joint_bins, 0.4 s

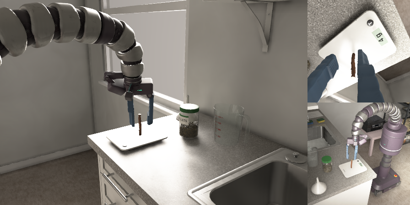R joints -24 20 6 10 5 23 -51, 711 247 98, 14 23 -96, -88 48 -1, 49. Torso joints 235. Camera 237 -602 477, 53 79 -30, 83 -56 -1

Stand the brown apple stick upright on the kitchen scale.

137 116 130 136 120 130 123 109 128
